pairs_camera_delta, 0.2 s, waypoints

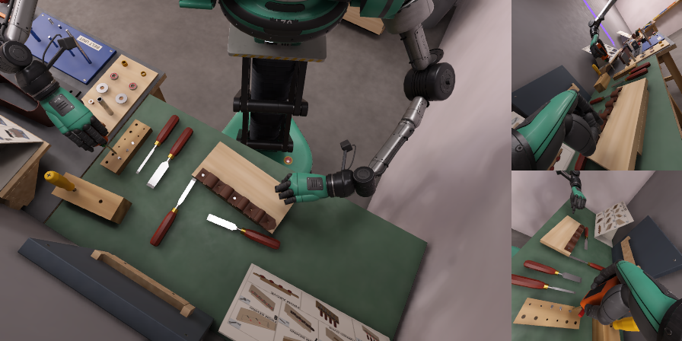R -398 -102 762, 2 33 94, 71 65 -25, 31, tips 16 17 124, 21 59 124, 4 66 125, -12 62 121, -28 84 110. L 71 51 837, -53 28 80, 85 17 50, 0, tips 21 -44 81, 18 -48 125, 6 -44 74, -10 -40 66, -22 -39 60. Base. Camera 1732, 4 -33 -94

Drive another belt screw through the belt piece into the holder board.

R: position x=+0 y=-1 z=-1 rotation rx=+0.1 ry=-0.1 rz=+0.0 grip=-15 thumb thumb_x=+2 thumb_y=+38 thumb_z=-12 index index_x=-1 index_y=-15 index_z=-6 middle middle_x=+1 middle_y=-19 middle_z=-10 ring ring_x=+1 ring_y=-5 ring_z=-2 | L: position x=+0 y=+0 z=+0 thumb thumb_x=+0 thumb_y=+0 thumb_z=+0 index index_x=-1 index_y=+0 index_z=+0 ring ring_x=+0 ring_y=+0 ring_z=+0 little little_x=+0 little_y=+0 little_z=+0 | base forward=+0 left=+0 turn_left=+0.0
